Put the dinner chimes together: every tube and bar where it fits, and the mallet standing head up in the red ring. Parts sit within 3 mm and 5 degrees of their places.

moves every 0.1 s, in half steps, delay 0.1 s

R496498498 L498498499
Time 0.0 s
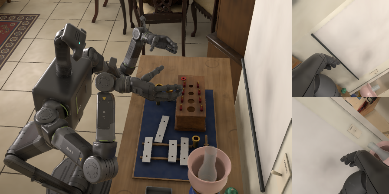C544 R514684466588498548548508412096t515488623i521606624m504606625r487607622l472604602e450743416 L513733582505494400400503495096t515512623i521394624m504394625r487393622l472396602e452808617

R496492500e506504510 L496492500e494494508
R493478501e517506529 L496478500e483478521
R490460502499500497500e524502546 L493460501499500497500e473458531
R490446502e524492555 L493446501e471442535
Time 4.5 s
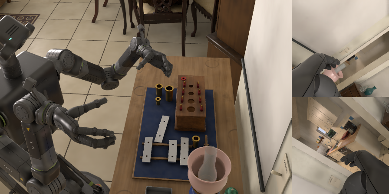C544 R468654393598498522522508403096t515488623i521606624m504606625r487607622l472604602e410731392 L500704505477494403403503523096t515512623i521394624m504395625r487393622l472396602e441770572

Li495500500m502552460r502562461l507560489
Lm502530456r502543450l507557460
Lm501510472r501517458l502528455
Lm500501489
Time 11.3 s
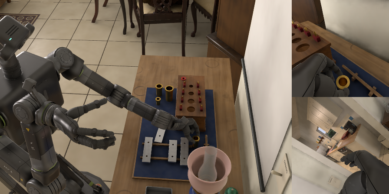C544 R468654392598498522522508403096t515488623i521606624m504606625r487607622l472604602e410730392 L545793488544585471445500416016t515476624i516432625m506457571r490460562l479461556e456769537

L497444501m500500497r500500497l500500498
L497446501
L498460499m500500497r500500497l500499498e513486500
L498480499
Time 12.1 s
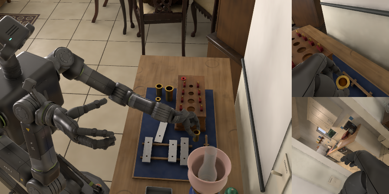C544 R468654392598498522522508403096t515488623i521606624m504606625r487607622l472604602e410730392 L545783488544585471445500416017t515476624i515433625m506457564r490459557l479460552e459766537

L497468505
L499440520498496499500
L498424539498494499500m500499499r500498499
L498420571500494500500
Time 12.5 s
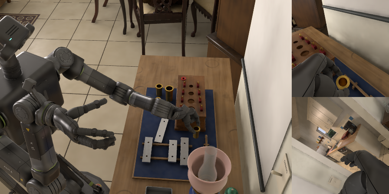C544 R468654392598498522522508403096t515488623i521606624m504606625r487607622l472604602e410730392 L545776491545585472447500415017t515476624i515433625m506456563r490458556l478459551e460765537

L499432596499494502500e509480563
L499454618500494500500e499484582
L499470627500494500500e489488589
L498484629500494500500e479494590
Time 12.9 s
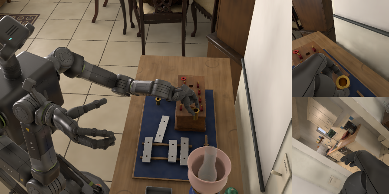C544 R468654392598498522522508403096t515488623i521606624m504606625r487607622l472604602e410730392 L545765509546585473450499413018t515476624i515433625m506455562r490457556l478459551e462762548

L500488630500494500500e476492589
L499490627500494500500e472490587
L499490627e468486582
L499494618502496501500e467486575
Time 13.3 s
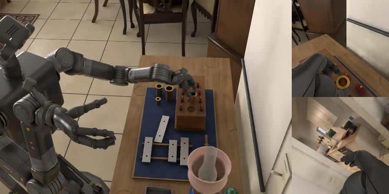C544 R468654392598498522522508403096t515488623i521606624m504606625r487607622l472604602e410730392 L545763534547585475454499411018t515476624i515433625m506455562r490457556l478459551e457760565

L499498605502494501500e469486563
L497510568
L497516532
L497516505
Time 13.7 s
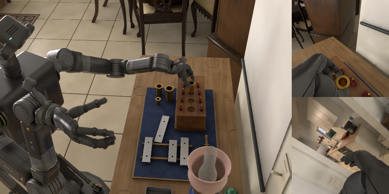C544 R468654393598498522522507403096t515488623i521606624m504606625r487607622l472604602e409730392 L545764551547585476456499410017t515476624i515433625m506455562r490457556l478459551e451758577

Lt500488497
hold
hold
hold
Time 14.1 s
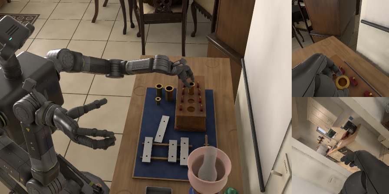C544 R468654392598498522522508403096t515488623i521606624m504606625r487607622l472604602e409731392 L545766551547585476456499410017t514476624i515432625m506455562r490457556l478459551e450759577

L496502498498500499500
L496508498
L496512498498500499500
L498512499
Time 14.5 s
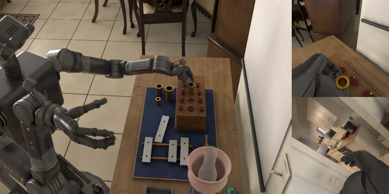C544 R468654392598498522522508403096t515488623i521606624m504606625r487607622l472604602e409731392 L545767551547585476456499410017t514476624i515432625m506455562r490457556l478459551e450759577

L498520499
L498530499
L496544498
L496546498
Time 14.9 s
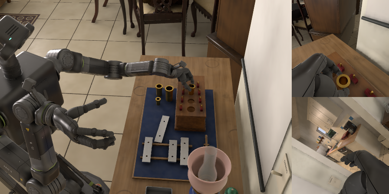C544 R468654392598498522522508403096t515488623i521606624m504606625r487607622l472604602e409730392 L545772551547585475456498410017t515475624i515432625m506455562r490457556l478459551e448761577

L498532499
L496520498
hold
Lt501492498i502509498
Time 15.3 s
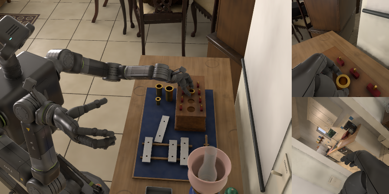C544 R468654392598498522522508403096t515488623i521606624m504606625r487607622l472604602e410731392 L545778551547585475456498410017t514475624i515432625m506455562r490457556l478459551e446763577

L498498499t500497500i500503500
Lt500501500i500499500
Lt500501500
Lt500501500i500498500
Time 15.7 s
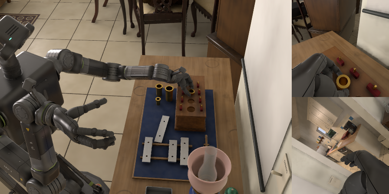C544 R468654392598498522522508403096t515488623i521606624m504606625r487607622l472604602e409731392 L545778551547585476456499410019t514477624i515432625m506455562r490457556l478459551e446764577

Lt500502500i500497500
Lt500503500i500496500
Li499496500
Li499496500
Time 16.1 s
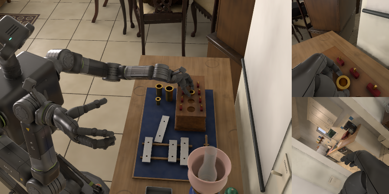C544 R468654392598498522522508403096t515488623i521606624m504606625r487607622l472604602e409731392 L545778551547585475456498410022t514479624i515429625m506455562r490457556l478459551e446764577

hold
Lt500499500
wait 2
L497486501
L497470501
L494444504502508501500m500501502r500501501l500501501e513476515
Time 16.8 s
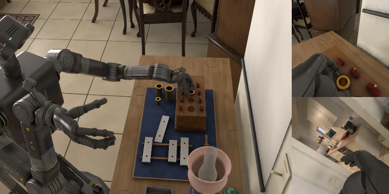C544 R468654392598498522522508403096t515488623i521606624m504606625r487607622l472604602e410731392 L545777551547585476456498410024t514479624i514426625m506455562r490457556l478459551e446763577

L484432510504514504500t501503500i501497500m500501506r500501502l501502503e510466530
L454442533507520508500t501507500i501494500r500502506l501502505
L424468554506520510500m500500506r500501504
L402494567507520508500m500500506r500503504
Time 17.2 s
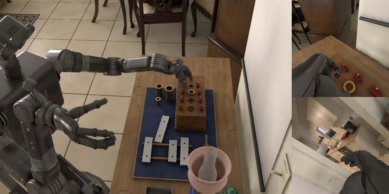C544 R469654392598498522522508403096t515488623i521606624m504606625r487607622l472604602e410731392 L540767555542587474448500415030t515484624i515422625m506456568r490459560l479461555e447758582

L398508570505516507500t500502500r500502504l500500502
L395516571505516507500m500500503
L400522571505516507500l500500502
L401532569507516508500r500499501l500500502
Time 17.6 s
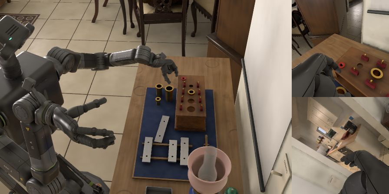C544 R468654393598498522522507403096t515488623i521606624m504606625r487607622l472604602e410731392 L521769568535590473439500421033t515486624i515420625m506456573r490461564l479461557e429759594

L412542563505516507500r500499501e384522513
L437560545504512504500r500499501
L469568522
L491562504m500500501
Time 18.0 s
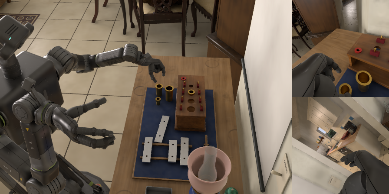C544 R468654393598498522522507403096t515488623i521606624m504606625r487607622l472604602e409730392 L506778579529592473431500427033t515487624i515420625m506456574r490460566l478461559e407764597

L498542499
L499522497
hold
hold
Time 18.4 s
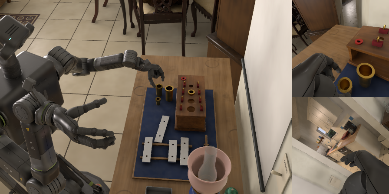C544 R468654393598498522522508403096t515488623i521606624m504606625r487607622l472604602e409731392 L506786579529592473431500427033t515487624i515420625m506456575r490460566l478461559e402767595

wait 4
L502498496
hold
hold
hold
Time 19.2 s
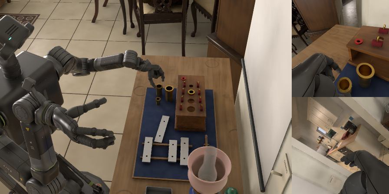C544 R468654393598498522522508403096t515488623i521606624m504606625r487607622l472604602e409731392 L506786579529592473432500427033t515487624i515420625m506456575r490460566l478461559e402767595

L501508498
L501518498501500503500
L501526498
L500524500
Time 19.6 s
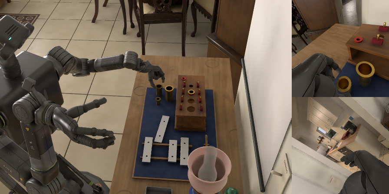C544 R468654393598498522522508403096t515488623i521606624m504606625r487607622l472604602e409731392 L506788579528592473431500427033t515487624i515420625m506456575r490460566l478461559e402768594

L498516499
hold
hold
Lt500497500i500503500
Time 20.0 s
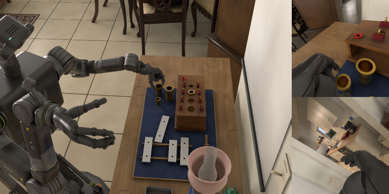C544 R468654393598498522522508403096t515488623i521606624m504606625r487607622l472604602e409731392 L506791579528592473432500427033t515487624i515420625m506456575r490460566l478461559e402769593

Lt500495500i500505500
hold
Lt500496500i500504500
Lt500496500i500504500
Li500504500
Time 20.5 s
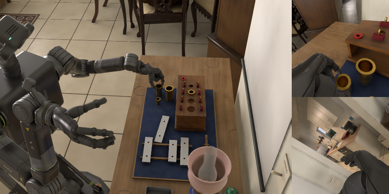C544 R468654393598498522522508403096t515488623i521606624m504606625r487607622l472604602e409731392 L506791579528592473432500427025t515481624i515426625m506456575r490460566l478461559e401769593

Lt500497500i500504500
Lt500501500i500501500
Lt500496499i500504499m500500499
Lt500491499i501508499m500500497r500500497l501499498
L501496498t501488498i501510498
L501488498m500500497r500500497l501499497
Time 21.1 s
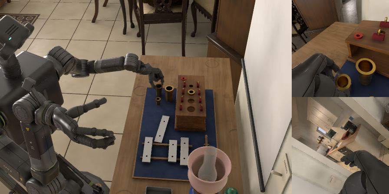C544 R468654393598498522522508403096t515488623i521606624m504606625r487607622l472604602e409731392 L506791579528592473432499427022t515479624i515429625m506456573r490460565l479461559e401769593

L499476497t501489498i501512498m500500497r500500497e506490510
L498458499m500500497l500500498e511484514
L498444499m500500497r500500497l500500498
L500446500m500500497l500500498
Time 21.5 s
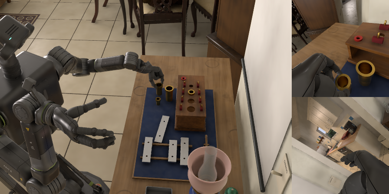C544 R468654393598498522522508403096t515488623i521606624m504606625r487607622l472604602e409731392 L506788579528592473432499427021t515478624i515429625m506456569r490460561l479460555e403767595

L499460497m500500497r500500497l500499498
L499478497
Lm500500497r499499498l500499498
hold
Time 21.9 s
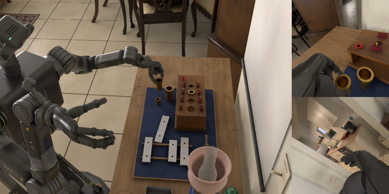C544 R468654393598498522522508403096t515488623i521606624m504606625r487607622l472604602e409731392 L506780579528592473432500427021t515478624i515429625m507456566r491460558l479459553e405765596

hold
L501486498m500499499r500499499l500500499
L501472498
L505444494501502498500
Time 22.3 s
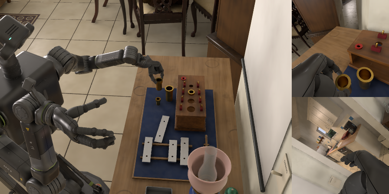C544 R468654393598498522522508403096t515488623i521606624m504606625r487607622l472604602e409731392 L506780579528592473432499427021t515478624i515429625m507456563r490459557l478458551e405765597

L509422487500504500500r500498499
L524404470500506500500e567454522
L538402454500508500500e585440522
L556416437500508500500e598430518
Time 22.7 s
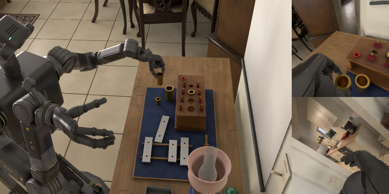C544 R468654393598498522522507403096t515488623i521606624m504606625r487607622l472604602e409731392 L508767577528592473430500429021t515478624i515429625m507455563r490457556l478458551e413760599

L567434424500508500500e602422511
L574456414500506500500e600410505
L576470411501506498500e590396503
L564482425501504498500e572392503
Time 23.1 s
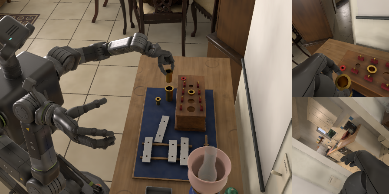C544 R468654393598498522522508403096t515488623i521606624m504606625r487607622l472604602e410731392 L520754564526592472427500432021t515478624i515429625m507455563r490457556l478458551e432746602

L548490444e550404503
L537494458e541448489
L536494460498502499500e543504468
L547498445498504499500e557562435
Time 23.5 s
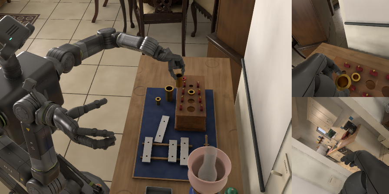C544 R468654392598498522522508403096t515488623i521606624m504606625r487607622l472604602e409731392 L531752552526593472426501433021t515478624i515429625m507455563r490457556l478458551e443728602

L564504425498506499500e572578406
L562524426501506498500
L543546445
L518554473501502498500
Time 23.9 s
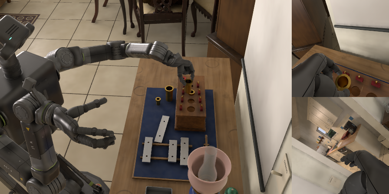C544 R468654393598498522522508403096t515488623i521606624m504606625r487607622l472604602e409730392 L542754541525592471424500435021t515478624i515429625m507455563r490457556l478458551e455739587

L504542491
L498522499
L496510500t500488498
hold
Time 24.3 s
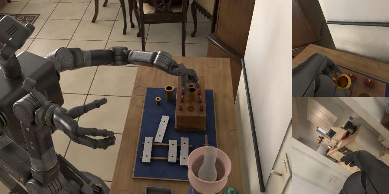C544 R468654393598498522522508403096t515488623i521606624m504606625r487607622l472604602e409730392 L545763537525592471423500436021t515478624i515429625m507455563r490457556l478458551e455744584

hold
hold
hold
hold
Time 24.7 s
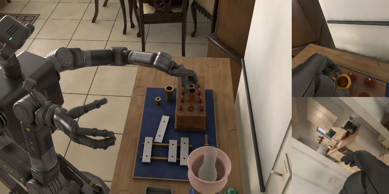C544 R468654392598498522522508403096t515488623i521606624m504606625r487607622l472604602e409731392 L545763537525592471423501436021t515478624i515429626m507455563r490457556l478458551e455744584

L496494500
L495494502
hold
hold
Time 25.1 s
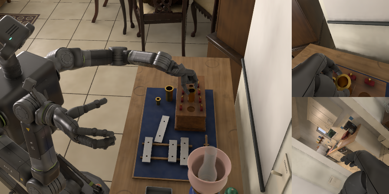C544 R468654392598498522522508403096t515488623i521606624m504606625r487607622l472604602e409731392 L544763537525592471423501436021t515478624i515429626m507455563r490457556l478458551e455744585

hold
L498502499
L498508499498500499500
L496514498
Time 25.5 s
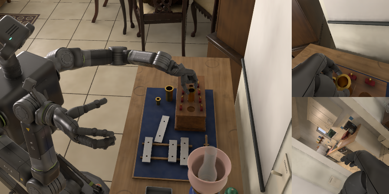C544 R468654392598498522522508403096t515488623i521606624m504606625r487607622l472604602e409731392 L544763538525592471423501436021t515478624i515429626m507455563r490457556l478458551e455744585

L496516498
L496526498
L498540499
L498548499
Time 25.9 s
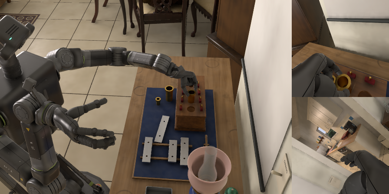C544 R468654392598498522522508403096t515488623i521606624m504606625r487607622l472604602e409731392 L544767537525592470423500436021t515478624i515429626m507455563r490457556l478458551e454745585

L497548501
L497536501
L496524498
L498508499
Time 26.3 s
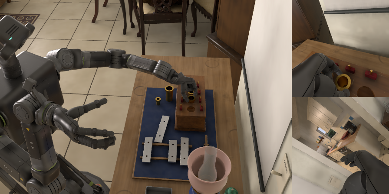C544 R468654392598498522522508403096t515488623i521606624m504606625r487607622l472604602e409731392 L544777538525592470423500436021t515478624i515429626m507455563r490457556l478458551e452748585

Lt500492498i501509498
Lt500497500i500503500
Lt500501500i500499500
Lt500501500i500499500
